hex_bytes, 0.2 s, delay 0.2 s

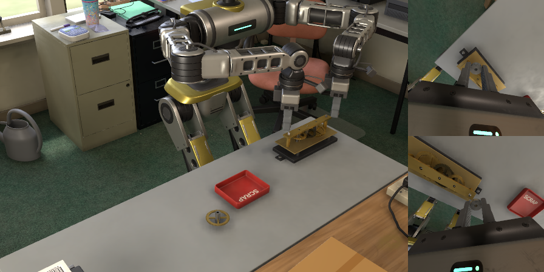R 240 733 1217, 0 100 0, -14 0 -99, 23. L 401 742 1308, 0 100 0, -25 0 -97, 24. Base. Camera 1634, 0 54 84, 100 0 0

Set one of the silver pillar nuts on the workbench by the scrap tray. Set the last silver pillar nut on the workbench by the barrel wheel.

76693197B8057FE9DFFFF8CF8829938018099D8FEE800800800
